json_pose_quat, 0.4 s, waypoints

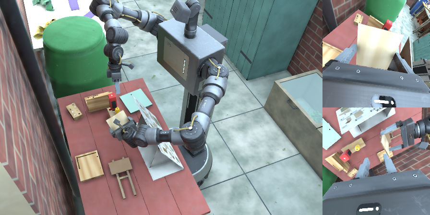R 488 -22 428, 11 23 -97, 40 88 26, 41. L 539 73 265, -15 -85 -51, -97 4 22, 105. Base. Camera 990 997 1576, -40 -52 -75, -81 58 4
{"right": {"position": [0.488, -0.022, 0.428], "rotation": [0.028, 0.212, 0.969, 0.127], "gripper": 0.041}, "left": {"position": [0.539, 0.073, 0.265], "rotation": [0.418, 0.639, -0.588, 0.267], "gripper": 0.105}, "base": [0.000, 0.000, 0.000]}

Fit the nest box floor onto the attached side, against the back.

{"right": {"position": [0.488, -0.023, 0.428], "rotation": [0.029, 0.214, 0.968, 0.129]}, "left": {"position": [0.505, 0.014, 0.330], "rotation": [0.508, 0.443, -0.665, 0.321], "gripper": 0.095}}
